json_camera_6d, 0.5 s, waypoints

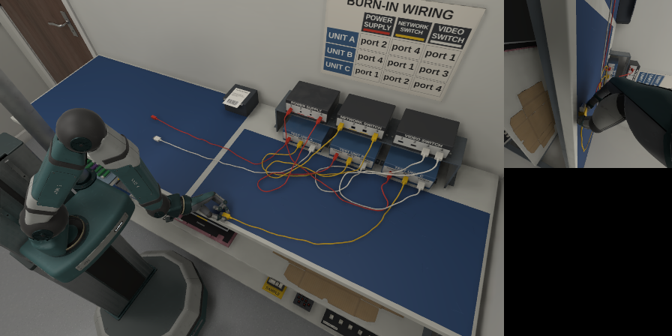R -94 164 1092, 77 61 22, 44 -73 52, 3, tips 15 34 124, 16 59 125, 7 43 72. Base. Camera 1819, -10 -61 -78
{"arm": {"position": [-0.094, 0.164, 1.092], "rotation": [-0.473, 0.304, 0.827, 0.436, -0.735, 0.519], "gripper": 0.003, "thumb": [0.015, 0.034, 0.124], "index": [0.016, 0.059, 0.125], "middle": [0.007, 0.043, 0.072]}, "base": [0.000, 0.000, 0.000]}

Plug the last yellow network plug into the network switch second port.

{"arm": {"position": [-0.095, 0.154, 1.079], "rotation": [-0.472, 0.304, 0.827, 0.437, -0.734, 0.519], "gripper": 0.000, "thumb": [0.016, 0.049, 0.119], "index": [0.018, 0.045, 0.120], "middle": [0.007, 0.044, 0.067]}, "base": [0.000, 0.000, 0.000]}
